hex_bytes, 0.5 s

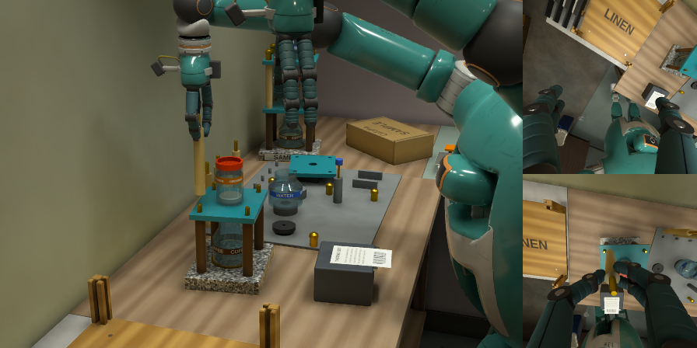R -124 385 1295, -1 100 0, 13 0 99, 10, tips 0 -13 145, 12 13 146, -12 14 146. L 35 234 919, 0 100 0, -16 0 99, 126, tips 0 75 145, 12 -74 147, -12 -74 147. Base. Camera 703, 0 34 94, 100 1 0

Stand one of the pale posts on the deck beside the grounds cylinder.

7FA7628D7800800800FFF800800800800800800800800800800800800800800800000800800800800800800800800800800800800
